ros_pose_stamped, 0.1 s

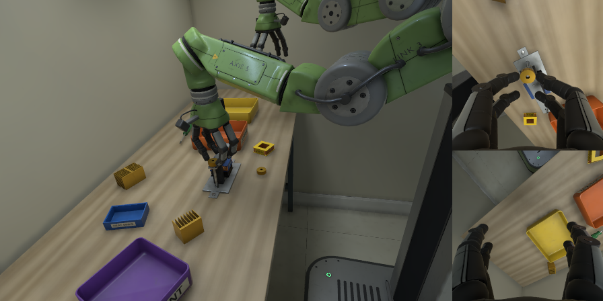R 408 -431 229, 0 0 -100, 55 84 0, 126, tips 18 -74 147, 18 74 147, -18 74 147, -18 -74 147. L 452 78 97, -3 -6 -100, 91 -42 0, 26, tips 19 20 146, 18 -21 147, -18 -21 146, -18 21 146. Base. Camera 212 621 435, 32 -81 -49, -95 -31 -11
right_pose: {position: {x: 0.4080, y: -0.4307, z: 0.2290}, orientation: {x: -0.285, y: -0.959, z: -0.001, w: 0.002}}
right_gripper: {position: 0.1261}
right_thumb: {thumb_x: 0.0184, thumb_y: -0.0738, thumb_z: 0.1467}
right_index: {index_x: 0.0184, index_y: 0.0737, index_z: 0.1467}
right_middle: {middle_x: -0.0184, middle_y: 0.0737, middle_z: 0.1467}
right_ring: {ring_x: -0.0184, ring_y: -0.0737, ring_z: 0.1467}
left_pose: {position: {x: 0.4516, y: 0.0781, z: 0.0968}, orientation: {x: 0.843, y: 0.538, z: -0.029, w: 0.019}}
left_gripper: {position: 0.0258}
left_thumb: {thumb_x: 0.0188, thumb_y: 0.0205, thumb_z: 0.1462}
left_index: {index_x: 0.0184, index_y: -0.0213, index_z: 0.1465}
left_middle: {middle_x: -0.0184, middle_y: -0.0210, middle_z: 0.1462}
left_ring: {ring_x: -0.0184, ring_y: 0.0214, ring_z: 0.1461}
base: {forward: 0.0000, left: 0.0000, turn_left: 0.000}

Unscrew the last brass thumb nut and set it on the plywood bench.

right_pose: {position: {x: 0.4082, y: -0.4309, z: 0.2288}, orientation: {x: -0.285, y: -0.959, z: -0.001, w: 0.002}}
right_middle: {middle_x: -0.0184, middle_y: 0.0736, middle_z: 0.1467}
left_pose: {position: {x: 0.4514, y: 0.0780, z: 0.0929}, orientation: {x: 0.841, y: 0.539, z: -0.027, w: 0.020}}
left_gripper: {position: 0.0058}
left_thumb: {thumb_x: 0.0188, thumb_y: 0.0149, thumb_z: 0.1452}
left_index: {index_x: 0.0184, index_y: -0.0139, index_z: 0.1446}
left_middle: {middle_x: -0.0184, middle_y: -0.0144, middle_z: 0.1447}
left_ring: {ring_x: -0.0184, ring_y: 0.0142, ring_z: 0.1446}
base: {forward: -0.0001, left: 0.0001, turn_left: 0.000}
